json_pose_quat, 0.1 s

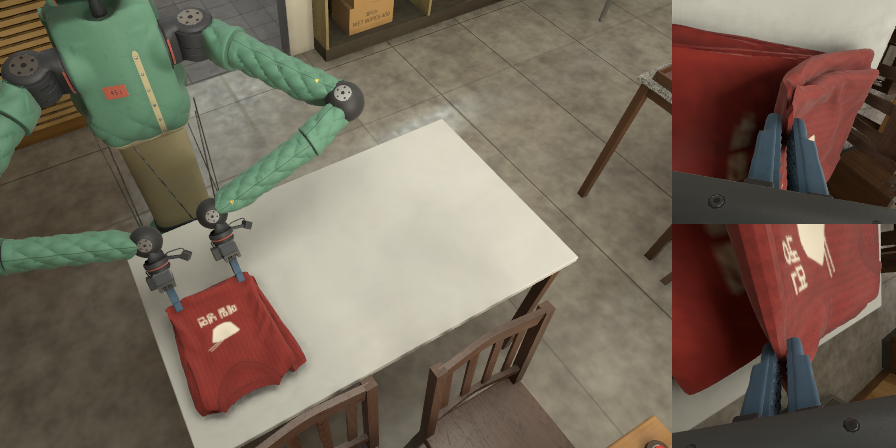R 759 -105 127, 63 4 -78, 78 4 63, 7. L 749 86 128, 63 3 -78, 78 5 63, 7. Base. Camera 1558 21 1430, -53 25 -81, 44 90 -1
{"right": {"position": [0.759, -0.105, 0.127], "rotation": [0.227, 0.647, 0.686, 0.243], "gripper": 0.007}, "left": {"position": [0.749, 0.086, 0.128], "rotation": [0.229, 0.647, 0.686, 0.242], "gripper": 0.007}, "base": [0.000, 0.000, 0.000]}

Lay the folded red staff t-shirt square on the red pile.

{"right": {"position": [0.758, -0.105, 0.125], "rotation": [0.230, 0.646, 0.686, 0.246], "gripper": 0.006}, "left": {"position": [0.747, 0.086, 0.126], "rotation": [0.230, 0.646, 0.686, 0.243], "gripper": 0.006}}
